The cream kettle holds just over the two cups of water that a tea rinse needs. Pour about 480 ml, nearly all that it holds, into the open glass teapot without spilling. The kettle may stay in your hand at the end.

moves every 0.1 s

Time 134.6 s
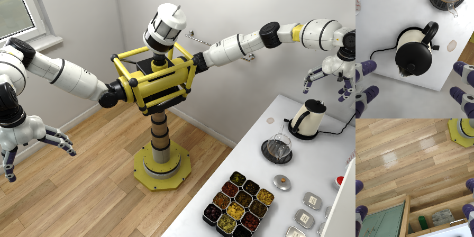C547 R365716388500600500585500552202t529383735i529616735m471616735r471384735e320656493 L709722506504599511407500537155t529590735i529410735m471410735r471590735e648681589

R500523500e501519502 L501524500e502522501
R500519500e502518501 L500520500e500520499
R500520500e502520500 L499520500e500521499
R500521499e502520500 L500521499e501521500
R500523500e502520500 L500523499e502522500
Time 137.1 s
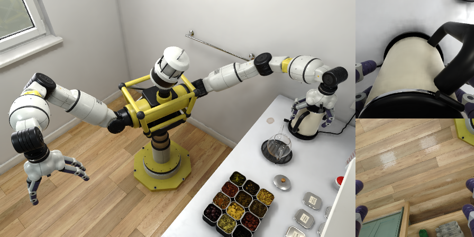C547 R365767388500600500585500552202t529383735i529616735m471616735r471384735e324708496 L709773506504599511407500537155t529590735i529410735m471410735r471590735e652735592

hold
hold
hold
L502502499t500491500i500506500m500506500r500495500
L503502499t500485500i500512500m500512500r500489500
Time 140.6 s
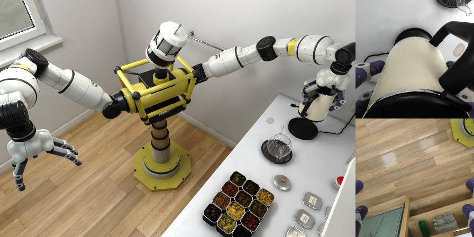C547 R366733388500600500585500552202t529383735i529616735m471616735r471384735e326673497 L710740506504599511407500537117t530572735i529430734m471430734r471575734e648703588

R499479500e500478501 L499474500e496478496
R499481499e500479501 L499476500e497478497
R499481500e500479501 L499477500e498479497
R500479500e500478501 L500475500e498479496
R500478500e501477501 L499474500e497478496
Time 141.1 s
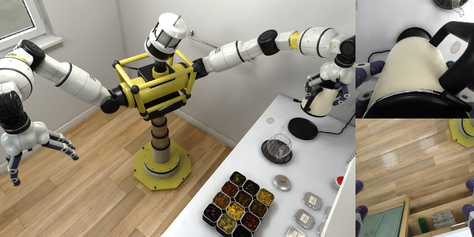C547 R366721388500600500585500552202t529383735i529616735m471616735r471384735e327662497 L710728506504599511407500537117t530572735i529430734m471430734r471575734e647692587

R499480500e501478501 L499475500e497478496
R499481500e500480501 L499476500e498480497
R500481499e500480501 L499476500e498480497
R500482500e500479501 L499477500e498480497
R499486500e499480501 L499481500e500481499
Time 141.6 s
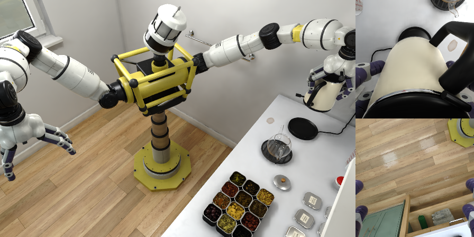C547 R366711388500600500585500552202t529383735i529616735m471616735r471384735e327650497 L710718506505599511407500537117t530572735i529430734m471430734r471575734e646682587

R499490500e498484501 L499486500e501485501
Re499491501 L499491500e502493502
Le500499499
hold
hold
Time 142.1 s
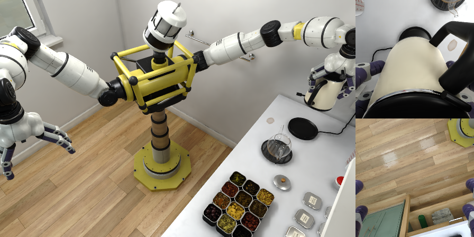C547 R366710388500600500585500552202t529383735i529616735m471616735r471384735e327646498 L710716506505599511407500537117t530572735i529430734m471430734r471575735e648678588

L498494500500500501500
hold
L497494498
L494493495499501501500
L488492490498503504500e495498494
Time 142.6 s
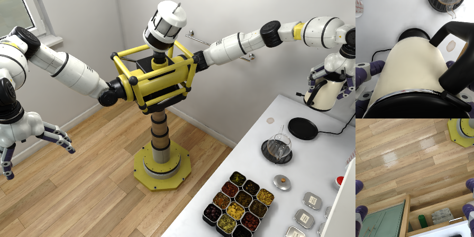C547 R366709388500600500585500552202t529383735i529616735m471616735r471384735e327646498 L709716505504599511407500537117t530572735i529430734m471430734r471575735e647678587

L484492486496505506500e494498492
L479492481494506509500e493499489
L474493477493507512500e492501486
L469494475492507515500e493501485
L467496475492507516500e495503487
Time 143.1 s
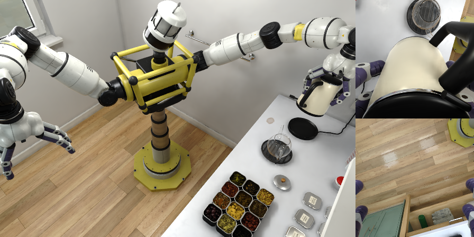C547 R366709388500600500585500552202t529383735i529616735m471616735r471384735e327646498 L695715492485599500414487549117t530572735i529430734m471430734r471575734e645678582

L466498475492506515500e498506489
L463500474492506515500e501510491
L461503475493506515500e503513494
L460505476494506515500e505514495
L459506477495506514500e506514497
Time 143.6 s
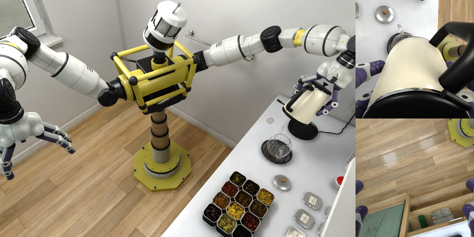C547 R366709388500600500585500552202t529383735i529616735m471616735r471384735e327646498 L673718478461592491425474561117t530572735i529430734m471430734r471574734e646682579

L458508477495506513500e507513498
L458509479496506511500e506511499
L457512480497506510500e505512499
L458513481497505509500e506511498
L459514482497505509500e506512498
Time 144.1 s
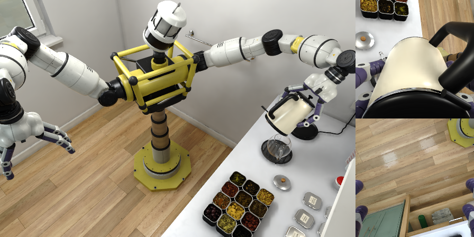C547 R366710388500600500585500552202t529383735i529616735m471616735r471384735e327646498 L650726467448585492436467569117t530572735i529430734m471430734r471574735e649687578

L459516483497506510500e506514497
L459517485497506510500e507516496
L459521486498506511500e507519495
L461523487498506511500e507521493
L464527488497507513500e509526490
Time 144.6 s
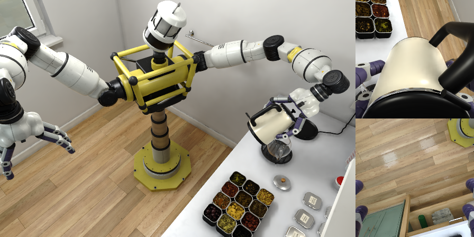C547 R366709388500600500585500552202t529383735i529616735m471616735r471384735e327646498 L628739459435576496450461577117t530572735i529430734m471430734r471574735e652695575

L469530490498508514500e508531487
L481527494498506512500e508528489
L494519497499503508500e505519494
L501506501
L501498501
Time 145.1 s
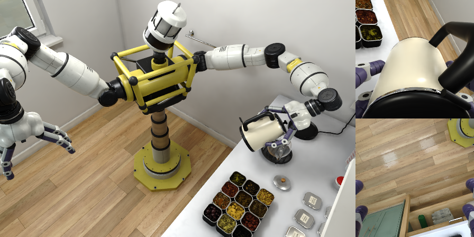C547 R366709388500600500585500552202t529383735i529616735m471616735r471384735e327646498 L621750457426567500461457582117t530572735i529430734m471430734r471574735e655705571

hold
Lt500467495i500550490m500550490r500449491
L501497501
hold
L501496501500500502500
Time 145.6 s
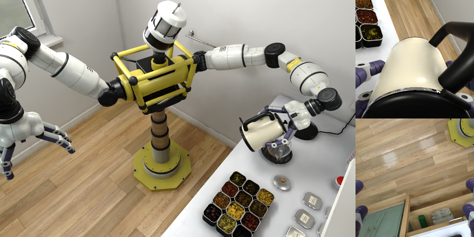C547 R366709388500600500585500552202t529383735i529616735m471616735r471384735e327646498 L621750457426568500461457581116t530571735i529429734m471430734r471574734e655705571

L500496501
hold
hold
L501496501
hold
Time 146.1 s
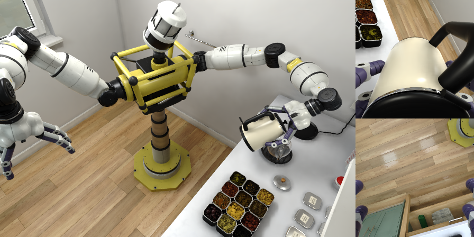C547 R366709388500600500585500552202t529383735i529616735m471616735r471384735e327646498 L621749458426567500461457581116t530571735i529429734m471430734r471574734e655705572

L501497501500499503500
L500498500500498505500
L501500500500497508500
L502502501499498510500
L503503501499499512500
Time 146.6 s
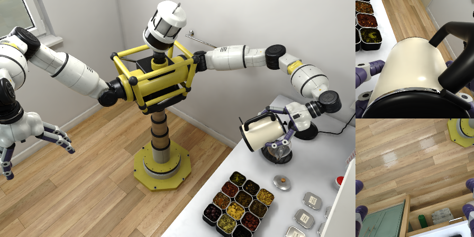C547 R366709388500600500585500552202t529383735i529616735m471616735r471384735e327646498 L621751457420560497463454580116t530571735i529429734m471429734r471574734e658709573

L503502501499500512500
L503502501499500511500
L503501501499500509500
L502500501500500507500
L501499500500500505500
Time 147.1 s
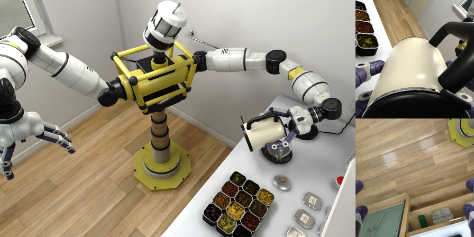C547 R366709388500600500585500552202t529383735i529616735m471616735r471384735e327646498 L622752458412548497469450581116t530571735i529429734m471429734r471574734e660718573

L500498500500500505500
L501498501
L502499501500500504500
L501499500500500504500
L501499500499500504500
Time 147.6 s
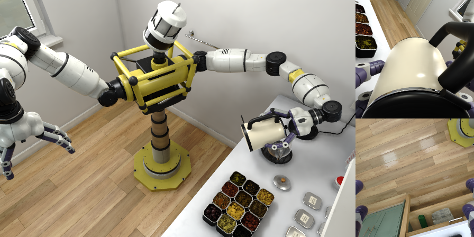C547 R366709388500600500585500552202t529383735i529616735m471616735r471384735e327646498 L622753458410544496472449581116t530571735i529429734m471429734r471574734e661721573

L501498501499500504500
L501497501500500504500
L501497500500500504500
L501497500500500504500
Le500501498
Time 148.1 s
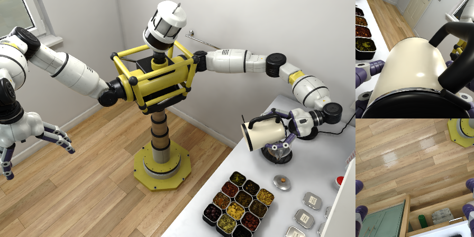C547 R366710388500600500585500552202t529383735i529616735m471616735r471384735e327646498 L623753458408540496474448581116t530571735i529429734m471429734r471574734e661723572

L501496501500500503500
L500496500499500503500
L501497500500500503500
L501497501500500504500
L501496501
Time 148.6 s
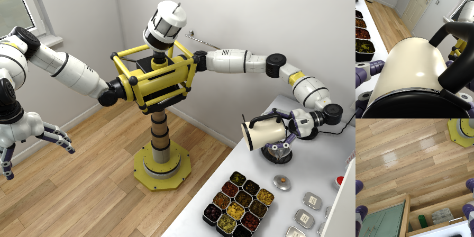C547 R366709388500600500585500552202t529383735i529616735m471616735r471384735e327646498 L623752458407537496476447581116t530571735i529429734m471429734r471574734e661724572

L501496501499500503500
L501495500500500503500
L501496500500500503500
L501496500500500503500
L501496501500500503500
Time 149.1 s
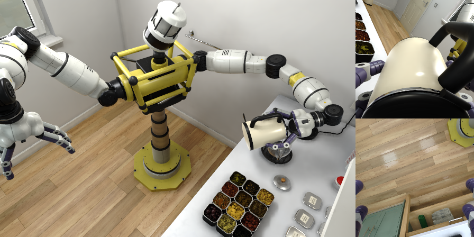C547 R366709388500600500585500552202t529383735i529616735m471616735r471384735e327646498 L624752458406534496477447581116t530571735i529429734m471429734r471574734e661725572

L500496501500500503500
L500496501499500503500
L501496500499500504500
hold
L501497500500500503500
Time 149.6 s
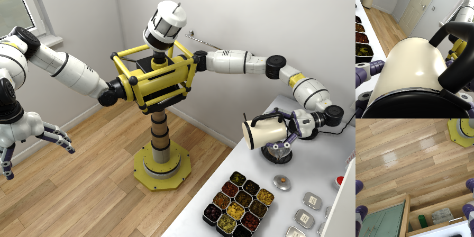C547 R366709388500600500585500552202t529383735i529616735m471616735r471384735e327646498 L624751458405531496479447582116t530571735i529429734m471429734r471574734e662727572

L500496501500500503500
L500496501500500503500
L501496501500500503500
L501496500500500503500
L501496500500500503500
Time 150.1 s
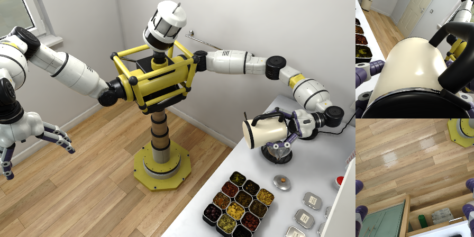C547 R366709388500600500585500552202t529383735i529616735m471616735r471384735e327646498 L624750458404529496480446582116t530571735i529429734m471429734r471574734e662728572

L501496500500500503500
hold
hold
hold
hold
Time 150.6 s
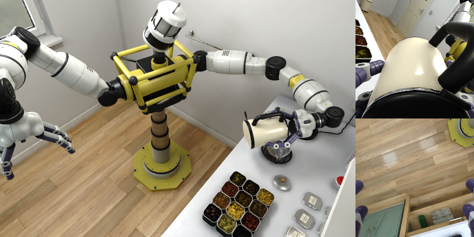C547 R366709388500600500585500552202t529383735i529616735m471616735r471384735e327646498 L624750458404528496481446582116t530571735i529429734m471429734r471574734e662728571

hold
L499498500
hold
hold
L500497500
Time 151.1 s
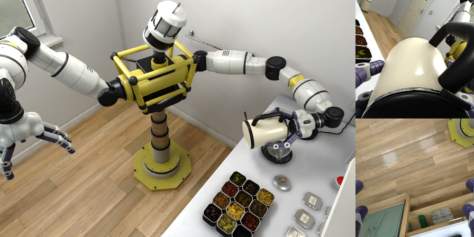C547 R366709388500600500585500552202t529383735i529616735m471616735r471384735e327646498 L624750458404528496481446582116t530571735i529429734m471429734r471574734e662728571

hold
hold
hold
hold
L501497500499500502500
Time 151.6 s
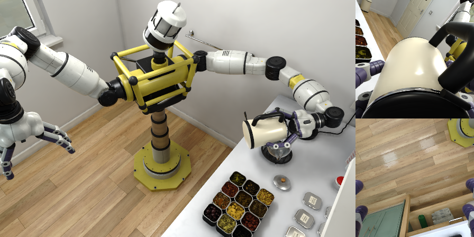C547 R366709388500600500585500552202t529383735i529616735m471616735r471384735e327646498 L624750458404528496481446582116t530571735i529429734m471429734r471574734e662728571

L501496500499500503500
L501496501500500503500
L501496501500500503500
L501496501500500503500
L500496500500500503500
